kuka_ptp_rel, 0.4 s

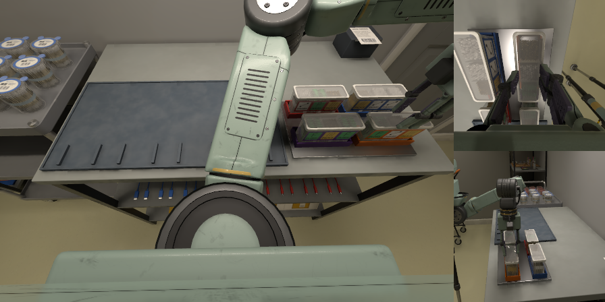R joints 9 115 82 89 66 97 -11, 503 -438 109, 1 0 -100, -100 0 -1, 39. Torso joints 570. Base. Head -1 60. Camera 221 0 433, 50 -1 -86, -2 -100 0

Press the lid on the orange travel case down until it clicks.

PTP_REL {A1 0.38, A2 3.91, A3 -3.34, A4 -4.37, A5 -3.26, A6 4.60, A7 1.58}
GRIP(78.0)
